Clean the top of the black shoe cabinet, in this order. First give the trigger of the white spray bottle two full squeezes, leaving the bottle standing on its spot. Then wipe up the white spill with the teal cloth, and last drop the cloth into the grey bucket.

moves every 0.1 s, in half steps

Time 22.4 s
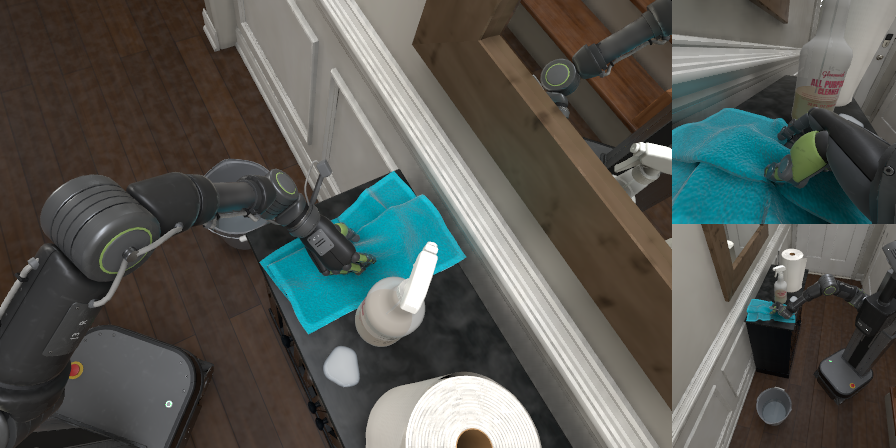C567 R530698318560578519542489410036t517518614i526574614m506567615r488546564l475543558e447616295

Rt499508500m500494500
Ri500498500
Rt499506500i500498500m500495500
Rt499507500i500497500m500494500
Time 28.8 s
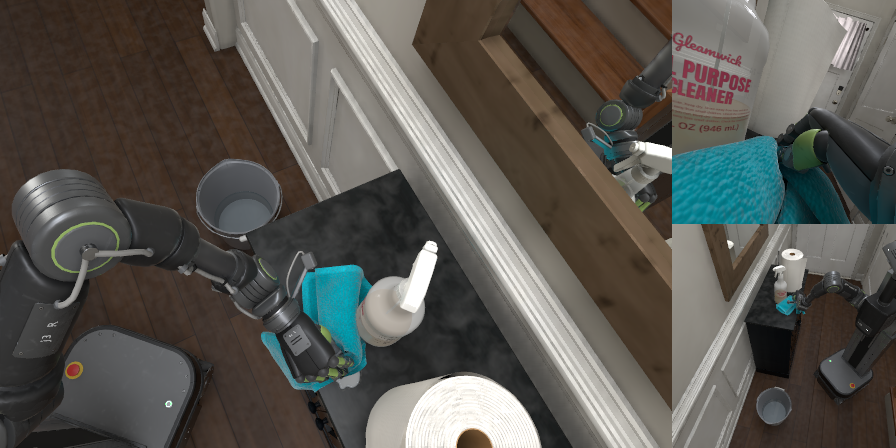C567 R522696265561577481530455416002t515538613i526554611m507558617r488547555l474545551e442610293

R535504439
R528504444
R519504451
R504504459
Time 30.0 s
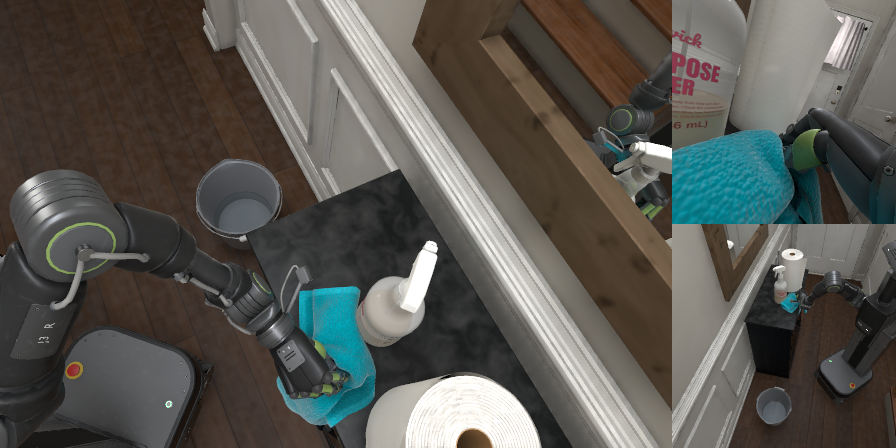C567 R518697262561577480530455416002t515538613i526554611m507558617r488547555l474545551e441610293

R499500554
R516500525
R532500495e515512501
R537500465
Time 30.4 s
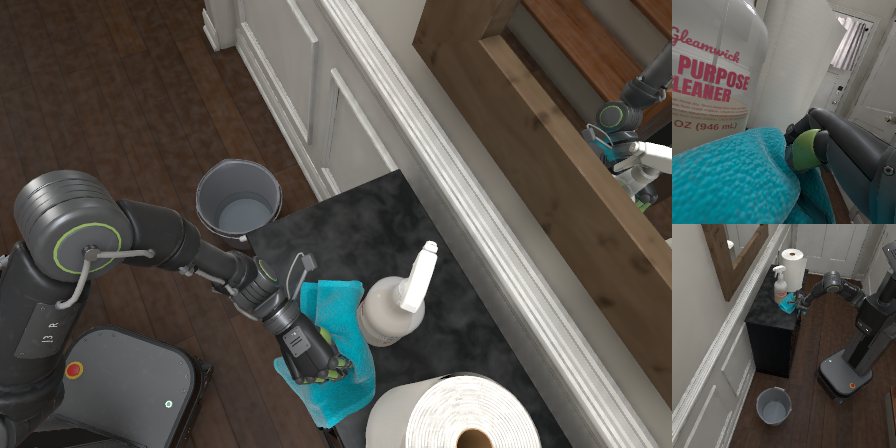C567 R521697266561577481530455416002t515538613i526554611m507558617r488547555l474545551e442610293

R534500450
R525498445
R516500449
R505500457
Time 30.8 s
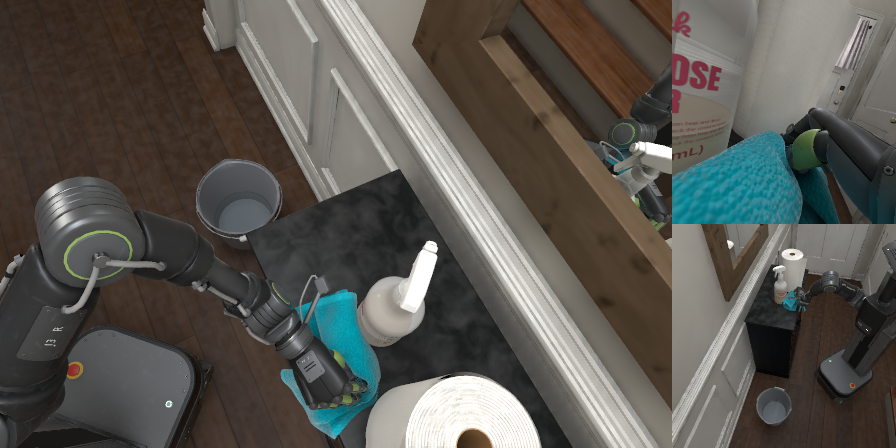C567 R527697256560577481530455416002t515538613i526554611m507558617r488547555l474545551e445612292

R493500467
R483498482
R475498496
R471500516
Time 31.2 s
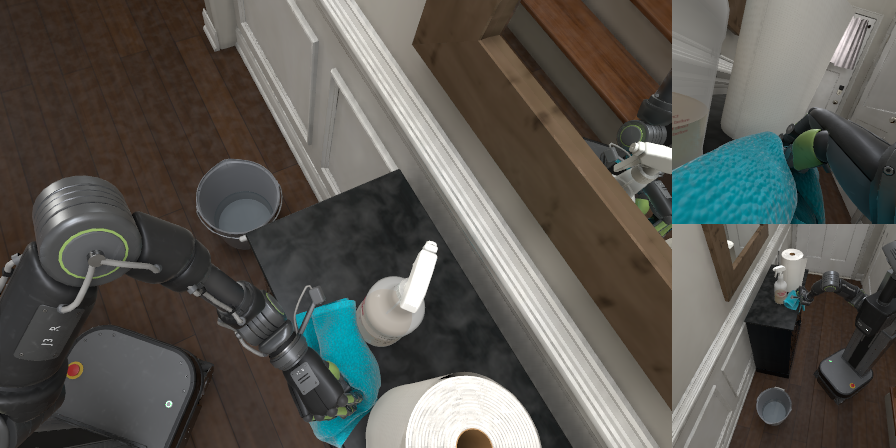C567 R524697253561577481530455416002t515538613i526554611m507558617r488547555l474545551e445611292

R470500534
R472498553
R472498565
R473498572
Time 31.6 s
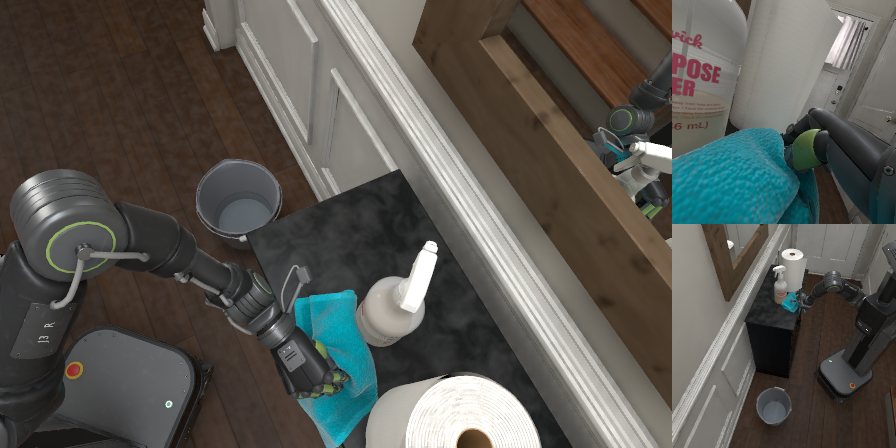C567 R518697263561577481530455416002t515538613i526554611m507558617r488547555l474545551e441610293

R472494573
R468472572
R468446569
R466422572
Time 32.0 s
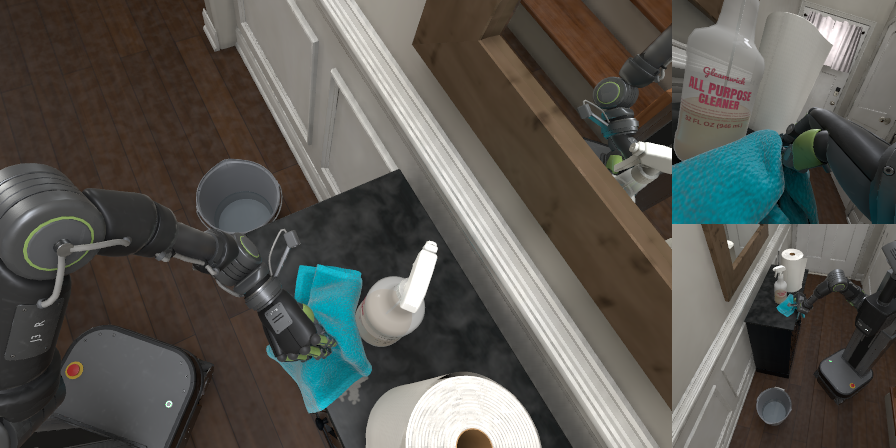C567 R513692275561577481530455416002t515538613i526554611m507558617r488547555l474545551e436606292

R464414576500498500500
R462414579503492499500e446458469
R460416579506486501500e443460467
R460416579507482499500e444462461
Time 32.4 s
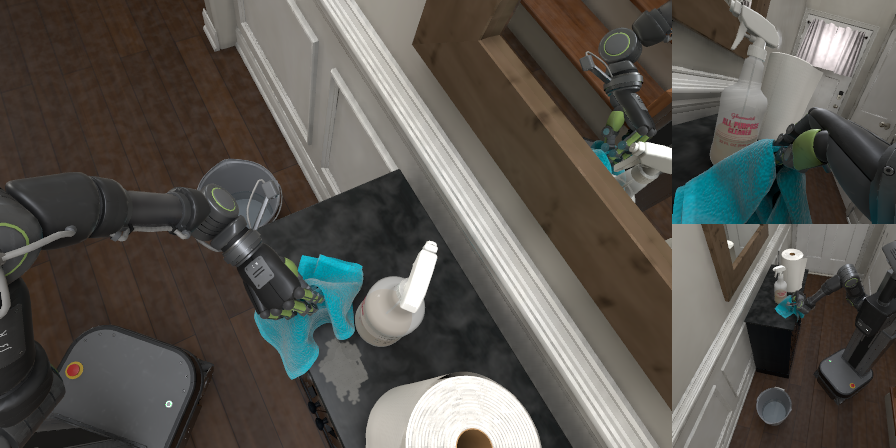C567 R505674292561578486535457417002t515538613i526554611m507558617r488547555l474545551e426597286

R460416579509480500500e452468458
R462416579507480499500
R462416579509480500500
R462422575507482499500
